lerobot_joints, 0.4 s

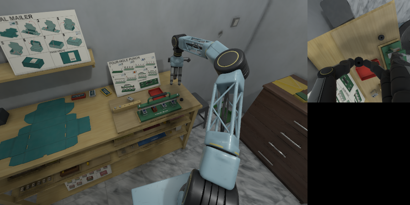R joints 40 64 59 61 -51 79 -154, 891 -223 985, 0 1 -100, -96 29 0, 23, tips 0 -24 176, 30 102 174, 0 22 178, -30 95 176. Torso joints 482. Camera 18 183 1635, 68 -18 -71, -25 -97 0
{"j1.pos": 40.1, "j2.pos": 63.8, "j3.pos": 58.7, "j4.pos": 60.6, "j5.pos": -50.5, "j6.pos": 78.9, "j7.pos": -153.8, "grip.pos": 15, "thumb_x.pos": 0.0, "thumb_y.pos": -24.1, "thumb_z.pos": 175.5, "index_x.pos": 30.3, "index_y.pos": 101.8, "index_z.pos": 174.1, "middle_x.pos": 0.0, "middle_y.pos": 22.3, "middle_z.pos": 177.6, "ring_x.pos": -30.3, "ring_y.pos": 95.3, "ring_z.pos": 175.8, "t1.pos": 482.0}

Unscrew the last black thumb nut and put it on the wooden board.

{"j1.pos": 39.2, "j2.pos": 68.9, "j3.pos": 54.3, "j4.pos": 61.2, "j5.pos": -52.3, "j6.pos": 71.8, "j7.pos": -149.7, "grip.pos": 5, "thumb_x.pos": 0.0, "thumb_y.pos": -13.3, "thumb_z.pos": 171.7, "index_x.pos": 30.3, "index_y.pos": 108.4, "index_z.pos": 169.3, "middle_x.pos": 0.0, "middle_y.pos": 6.1, "middle_z.pos": 171.7, "ring_x.pos": -30.3, "ring_y.pos": 95.0, "ring_z.pos": 176.0, "t1.pos": 481.6}
